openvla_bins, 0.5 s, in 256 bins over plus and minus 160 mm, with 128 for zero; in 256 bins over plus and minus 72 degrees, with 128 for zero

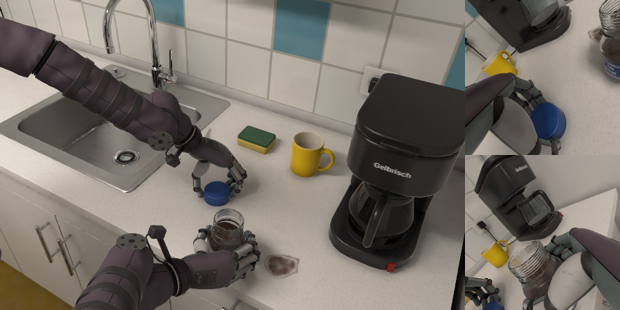R -10 163 843, 22 -30 93, 97 16 -18, 65, tips 15 3 140, 21 83 141, 3 82 141, -13 83 136, -28 81 120. L -42 89 989, -1 78 62, -99 6 -9, 60, tips 16 -9 140, 21 -84 141, 4 -84 141, -12 -76 136, -27 -81 121. Camera 709, 2 -78 -62

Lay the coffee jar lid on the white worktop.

128 128 128 128 128 128 227 128 112 128 128 141 128 128 141 128 128 141 128 128 141 129 128 128 128 128 128 128 188 128 141 128 128 123 128 128 123 128 128 117 128 128 118 128
